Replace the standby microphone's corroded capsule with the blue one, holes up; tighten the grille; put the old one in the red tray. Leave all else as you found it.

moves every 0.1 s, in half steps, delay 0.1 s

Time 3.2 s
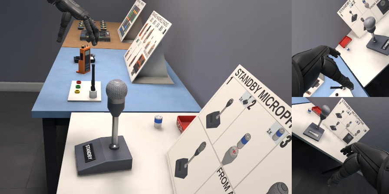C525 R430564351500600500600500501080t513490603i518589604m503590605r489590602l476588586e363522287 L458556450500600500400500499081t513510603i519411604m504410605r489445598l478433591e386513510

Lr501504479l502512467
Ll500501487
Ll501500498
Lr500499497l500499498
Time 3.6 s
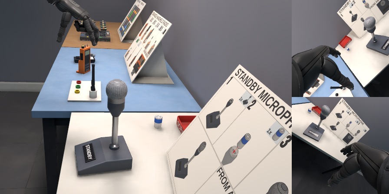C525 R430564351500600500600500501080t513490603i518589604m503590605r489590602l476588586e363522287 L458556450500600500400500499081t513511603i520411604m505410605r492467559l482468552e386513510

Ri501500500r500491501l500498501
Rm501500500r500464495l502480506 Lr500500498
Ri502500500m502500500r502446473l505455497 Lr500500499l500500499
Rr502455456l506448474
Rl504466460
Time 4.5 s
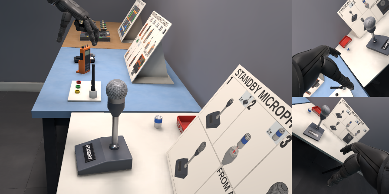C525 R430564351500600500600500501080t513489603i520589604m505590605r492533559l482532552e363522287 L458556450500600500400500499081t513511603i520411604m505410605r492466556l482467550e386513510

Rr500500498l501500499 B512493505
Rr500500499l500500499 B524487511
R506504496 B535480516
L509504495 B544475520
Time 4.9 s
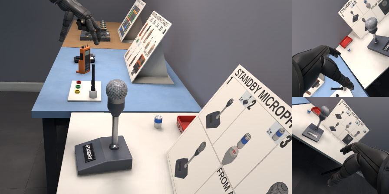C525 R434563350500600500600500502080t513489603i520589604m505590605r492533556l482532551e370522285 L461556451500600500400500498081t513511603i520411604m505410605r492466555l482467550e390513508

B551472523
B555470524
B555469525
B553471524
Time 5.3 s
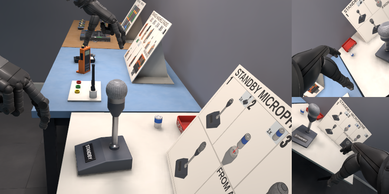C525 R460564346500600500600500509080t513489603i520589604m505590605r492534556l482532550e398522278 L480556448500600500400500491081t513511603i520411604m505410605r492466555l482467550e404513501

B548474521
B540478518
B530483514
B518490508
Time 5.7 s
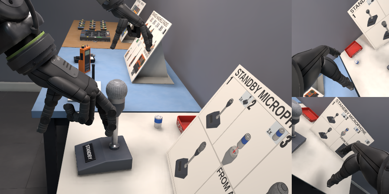C525 R484565344499600500599501515080t513489603i520589604m505590605r492534556l482532550e427522272 L498557446500600500401500485081t513511603i520411604m505410605r492466555l482467550e418513495

hold
hold
hold
hold
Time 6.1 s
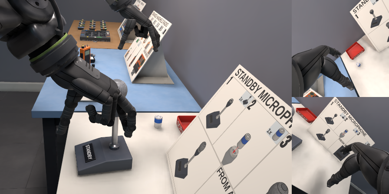C525 R489564344500600500599500516080t513489603i520589604m505590605r492534556l482532550e433522271 L502556447500600500401500484081t513511603i520411604m505410605r492466555l482467550e421513494

hold
hold
hold
hold
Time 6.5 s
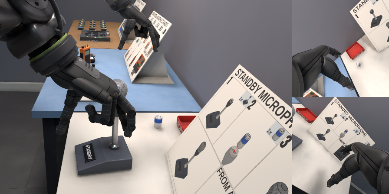C525 R489564344499600500599501516080t513489603i520589604m505590605r492534556l482532550e433522271 L502556447500600500401500484081t513511603i520411604m505410605r492466555l482467550e421513494

R498494516499494502500t500504501i500494501m500496500 L485504490501500498500t500496501i500507501m500504500
R504492534496488505500t500509501i500492501m500491500 L475510475501500496500t500491501i500512501m500510500
R510486562492478510500t500510501m500490500 L455522452502500494500t500489501i500514501m500512500
R512480589490468515500t500506500i500495500m500495500 L437530432504502491500t500487500i500512500m500512500
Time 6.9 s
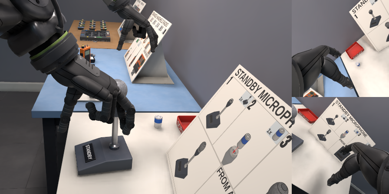C525 R489564345499600499598501519079t513493604i520584605m505586605r492534556l482532550e434520272 L500557445501600500401501484078t513507604i520418605m505414605r492466555l482467550e421513494

R514476611488462519500t500504501m500498500e569428598 L419540412504502489500t500488500i500510500m500512500e508480480
R515472624487456521500t500519501i500490501m500491500r500500498l501501498e573432613 L409548397503502486500t500490500i500504500m500507500e513458458
R517470631487454521500t500501500i500499500m500498500r500500499l501500500e573444624 L406558390503502486500i500503500m500505500e524448439
R516470633487454521500t500497499i500501500e572460628 L405566387503502486500t500495500i500502500e533434412
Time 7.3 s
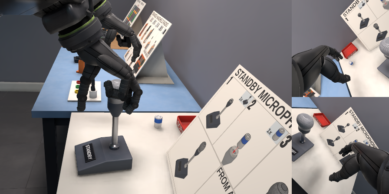C525 R491561360490599491593512536062t513503605i520577606m505579605r492534555l482533550e444510286 L490562433507600503401507484050t513492604i520431606m505429605r492466555l482467550e422510491

R515470635489454522500r500500501l500500501e570474633 L407572388503502486500t501481497i499510499m500509498r500500498l500500499e544434384
R515472635489452522500m500502500e568488639 L411578389505502487500t500496500i500502500m500502500r499500500l501500500e549432354
R515472635489452523500e556490647 L423584390505502487500t500503500i500499500r500500501e557442323
R516474633487452521500e539486657 L439592394503502486500r500500501l500500501e569474310
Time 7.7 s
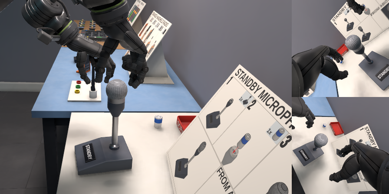C525 R494556381481596480579527556065t513500604i520578606m505578605r492534555l482533550e455504306 L476573415515599505402516485031t513479603i519437605m505435604r492466554l482467549e428499475

R514480626488456519500e527490659 L461596403503502488500e570506319
R514486617489460517500e523506649 L479592416502502490500e574542353
R509492596492468514500e519520620 L493574437501502492500e566560404
R504496571494476510500e515524588 L498554456e559566450
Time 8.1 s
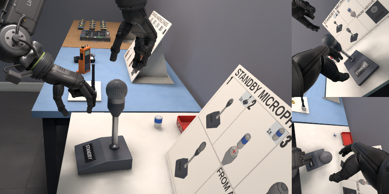C525 R497552400477592468559540570066t513500604i520578606m505579605r492534556l482533550e461502331 L469588399522597508403522487043t513488604i520433605m505432605r492466556l482467550e439497446

R501498541498486506500e510518551 L500532474500500496500e540550481
R499498519499492502500e505510526
hold
hold
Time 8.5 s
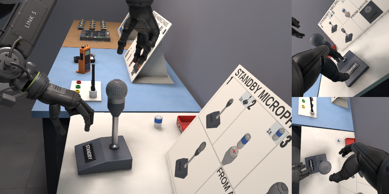C525 R498552409476590463549544575066t513500604i520578606m505579605r492534556l482533550e463505342 L469595394524597508404525487043t513488604i520433605m505432605r492466556l482467550e446506439

hold
hold
R501504498500522500500t500503500i500498500m500497500 L505510504e509514510
R503508493500548500500t500505500i500496500m500495500 L512524507e517526511
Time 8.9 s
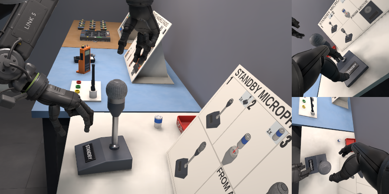C525 R498552409476590463549544575066t513500604i520578606m505579605r492534556l482533550e463505342 L469595394524597508404525487043t513488604i520433605m505432605r492466556l482467550e446506439

R506516479500586500500t500505500 L525544514e524540510
R507524466500616500500t500502500i500501500m500499500 L531558519e533554515
R502534458500634500500t500513500i500495500m500494499r500500499l500500499 L533562520
R494540455501642498500t500501500i500499500m500499500r500501500l501500500e465458486 L528556517
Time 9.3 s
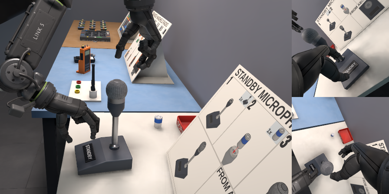C525 R499555406462590478577544545058t513505604i520576606m505574605r492534556l482533550e461503340 L473602396524597508404525487043t513489604i520433605m505432605r492466556l482467550e449511441

R484546459501646498500t500509500i500496500m500495500r500500499l500500499e472468489 L519546512
R475546466498648499500t500495500i500501500m500502501r500500501l500500501e475474497 L512536507e517540511
R469546475498648499500m500502500e488488504 L505530504e514534508
R469546486498648499500i500501500e491492518 L504524501
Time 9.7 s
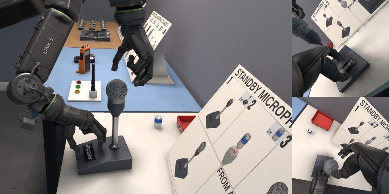C525 R496562401457590512587544477049t513510605i520573606m505571606r492534555l482533550e456497337 L476609397524597508404525487043t513489604i520433605m505432605r492466556l482467550e453518442

R472542493498648499500e497500525 L502518501
R474536500498644499500
R481530503500626500500 Li501499500
R490522504500600500500
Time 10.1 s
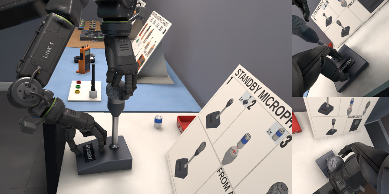C525 R492569401478590538544544422055t513506605i520573606m505574605r492534556l482533551e455496340 L476611398526596508404526487043t513488604i519433605m505432605r492466556l482467550e454521442

R494514504500564500500 Lt500501500
R497506501
hold
Lt499501501i501499501
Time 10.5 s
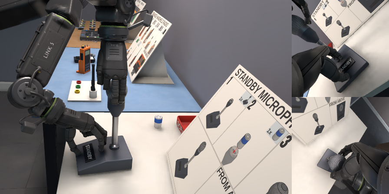C525 R492571402493590544514544411055t513506605i520573606m505574605r492534556l482533551e454496344 L477611398525596508404526487043t513489604i519433605m505432605r492466556l482467550e454521443

Lm501500501
hold
R500500500500502500500t500503500i500499500m500497500 Lt499502500
Rt500508500i500493500m500492500 Li502499500
R498500499500504500500t500510500i500489500m500489500
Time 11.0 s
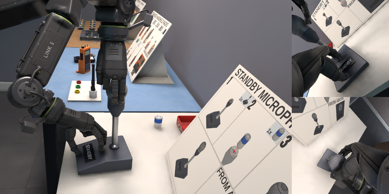C525 R492571402494590544513544411053t513507605i520573606m505572605r492534556l482533551e454496344 L477611398525596508404526487043t513488605i519433605m506433605r492466556l482467550e454521443

Rt500504500i500494500m500501500 Li502498500
Rt500507499i500498499m500496499r500500499l500500499 Lm500499501
Rt502527494i499489499m500487497r500500498l500500498
Rt504542484i498480496m499478493r500500497l501500498
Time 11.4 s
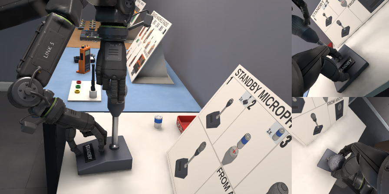C525 R492571402494590544512544411047t513511605i520570605m505570605r492534556l482533550e454495344 L477611397525596508404526487043t513489604i521433605m505433605r492466556l482467550e454521443

Rt505545481i498476495m499475492l501500498 Lt499502500
R501498498500496500500t505546480i497474494m499473491r500500498l501500498 Li500498500
R501498498498474499500i497473494r500500498 Lm500498501
R503498499498446499500r500500498l500500498e508504490 Li500498501
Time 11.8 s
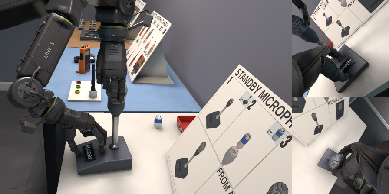C525 R492571402494589545513545412042t513514604i520569605m505569606r492534553l483533548e454496344 L477611397525596508404526487043t513489604i521433605m505433605r492466556l482467550e454521442

R504498500498406499500t504544480i498474494r500500498l500500498
R507498503496374499500t501541483i498476495m500477492r500500498e521518469 Li500498501
R509498506496352499500t498538485i498477495m501479492r500500498l500501498e527526464 Lm500498501
R508498507497342497500t496536487i498478496m501480493r500500498e530532462 Li499498500
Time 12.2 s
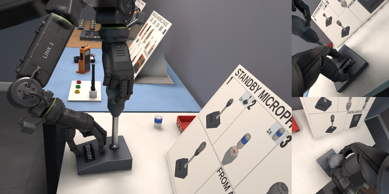C525 R492571402473589537554545429042t517514604i520569605m503568606r492534550l482533546e456497340 L476611397526596508405527487045t512489604i520432606m505432605r492466556l482467550e454521442

R505498509497340497500t497534488i499479496r500501498l500501498e533536461 Lt500502501
R502496507499338497500i499480496e534540464 Lt501501501
R502496507499338497500t501533489m501480493l500501499 Lm501498501
R499496508499338497500
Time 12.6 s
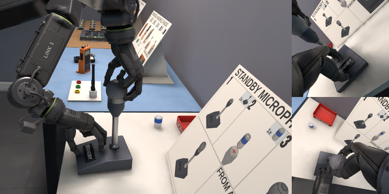C525 R492571402455589503589545495042t512514604i521569605m505569606r492534548l482534544e461503334 L477611397525596508404526487045t512489605i520432605m505433605r492466556l482467550e454521442

R497496507501340496500i498481497m500480494r499501499l500501499e532552478 Li500499500
R495496507501340496500t503533490e527546487 Lt501501500
R493496506503340499500e519534497
R492496503503338499500i497481497r500501499e510520506
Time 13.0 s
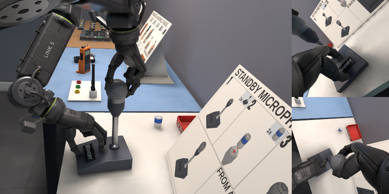C525 R492571402469589467561545565043t511514604i521569605m505569606r491535547l482535543e467511331 L477611397525597508404526487045t512489605i520432605m505432605r492466556l482467550e454521443

R490496503503338499500t504534489e506508513
R491496501504338500500t504536488i497480496m500478493e502502518
R492496499504338501500t505538486i497478495m500477492e497494523 Lt502501499
R490496498502338501500t505540484i497476495m500476491e495492524
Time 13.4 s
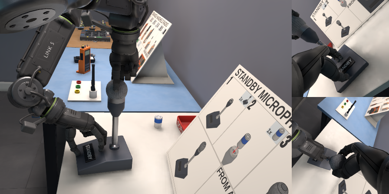C525 R492571402506589455488545589043t512514604i521569605m505569606r491536547l482535542e468513333 L477611397525596508404526487045t512490605i520432605m505433605r492466556l482467550e454521442

R491496496502338501500t505541484e497494523
R491496494504338501500e496494520 Lt501500500
R494496493503338503500t506540484i497477495e492486520
R497496492501342503500e479468526 Lt500499501m501497502
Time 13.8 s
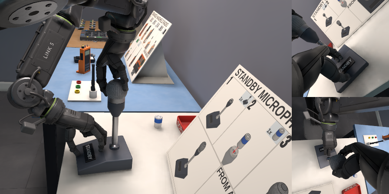C525 R492571402538589476424545547042t511514604i521569605m506569606r492536547l482535542e467512336 L477611397526596508405527487045t514490604i520432605m505433605r492466556l482467550e454521442

R496496494501364503500t506538486i497479495m499478492e474460526
R498496495500392504500t505537487i498479496m499478493e473462524
R497496497500430504500t504537487i498480496m499479493 Lt499499500i499500500
Rt503536487
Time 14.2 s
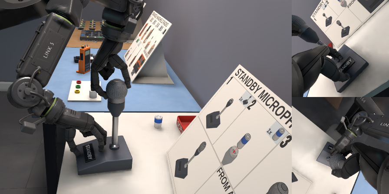C525 R492571402545589507412545486043t513513604i520569605m506568606r492536547l482535542e464507340 L477611397525596508404526487045t514490605i520432605m505432605r492466556l482467550e454521442

Rt503536488m499480493
hold
Lt499498500
Lt498498500
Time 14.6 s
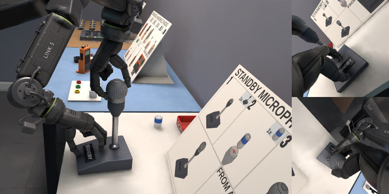C525 R492571402543589512414545476043t514513604i520569605m505569606r492536547l482535542e463505341 L477611397525596508404526487045t513490605i519432605m505433605r492466556l482467550e454521442

Rt502528493i498485498m500484496
R498496499499502504500t500510499i499495500m500495499
R498496499499504504500t500499500i500501500m500501500 Lt498497500
Rt500499500i500501500m500501500 Lm501496502
R498498499499506502500t500499500i500501500m500501500
R499500502500524500500t500499500i500502500m500501500e496496505 Li501501501
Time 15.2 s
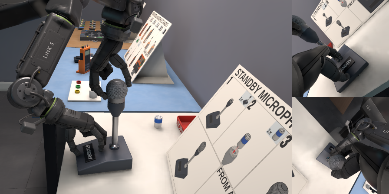C525 R491570402543590511413544477048t513510605i520571606m504571606r492536547l482535542e463505341 L477611397525596508404526487045t513489605i519432605m505432605r492466556l482467550e454521442

R501500503500550500500t500495499i500505499m500505499r500499501l500499501 Lt498498500
R502502505500588500500t500492499i500506499m501506499e500502500 Lt497498500i501501500
R502500507500622500500t500494500i500504500m501504499r500500504l500499503e506510490 Lm501497501
R503500508500646500500t500498501i500500501m501500500r500499503l501498504e512516481
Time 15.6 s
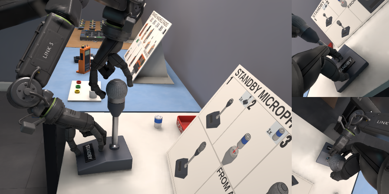C525 R491571402544590498410544504058t513505604i520576605m505576605r492535548l481534543e462505341 L476611397526596508405527487044t512488605i520432606m506432606r492466556l482467550e454521442

R503500508502656501500i500497500m500497500r500499506l501499505e514516475 Lt499499500i500501500
R506500507502660501500t500502500e513516473
R507500505502660501500m500498500r500500504l500500503e509510471 L501512503499502502500
R509500506502660501500r500500502e504506474
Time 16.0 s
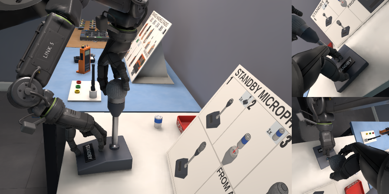C525 R492571402528590466443544569056t513505605i520574605m505574605r492534554l482533548e464507338 L476611397525596508404526487043t512488605i520432605m506432605r492466556l482467550e454521442

R509500504502662501500e498496478 Lt499500500
R508500501502662501500e491486486
R509500499501662498500e485480488
R508500497501660498500e487480490
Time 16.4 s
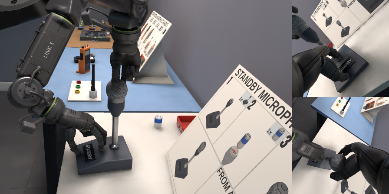C525 R492571402491590456517544588056t513505604i520574605m505574605r492534555l482533550e464507335 L476611398525596508404526487044t512488605i520432605m506432605r492466556l482467550e454521443

R508500497501660498500e487482495
R507500494501662498500e488484497 Lm500497502
R505500493500662500500e485482505 Lt499501500
R503500493500662500500e478472517
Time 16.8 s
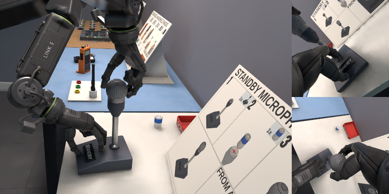C525 R492571402461590478579544543056t513505604i520574605m505574605r492534555l482533550e462504334 L476611397526596508404526487044t512488605i520432605m505432605r492466556l482467550e454521443

R501500492501662498500e479472522 Lm500497501
R499500491501662498500e479474526 Li499501499
R498498493499662497500e477476532
R496498494500662500500 Lt500501500
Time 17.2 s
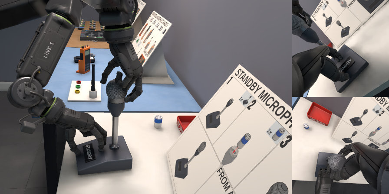C525 R492571402459590516583544467056t513505604i520574605m505574605r492534555l482533550e459500336 L476611397525596508404526487043t512488604i520433605m505432605r492466556l482467550e454521443

R496500494498658499500 Lm500497502
R495500496498636499500e488492530 Li501499501
R494500498498608499500
R496500499500570500500 Lt500502500
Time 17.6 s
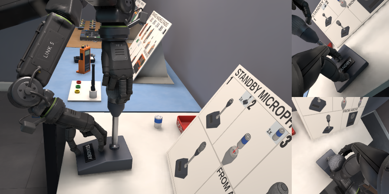C525 R492571402484590541533544416056t513505604i520574605m505574605r492534555l482533550e455497342 L477611397525596508404526487043t512488604i519433605m505432605r492466556l482467550e454521443

hold
hold
hold
Li501498500
